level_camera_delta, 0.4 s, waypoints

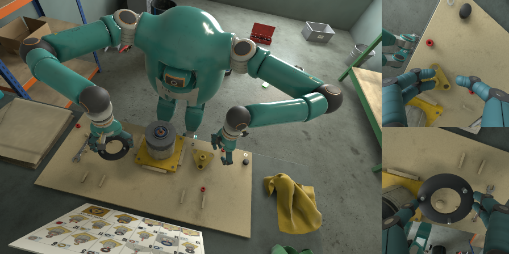R -201 630 347, 0 100 -1, -99 0 -13, 102, tips 0 -60 146, 12 59 147, -12 60 147. L 195 674 362, 0 100 0, 32 0 -95, 34, tips 0 26 130, 12 -25 130, -12 -25 130. Base. Camera 766, 10 81 58, 99 -12 0

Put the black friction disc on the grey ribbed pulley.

R589435531501461500485t500530499i500476500m500476501 L500500500500500500499t500500500i500501500m500499500 B500500500
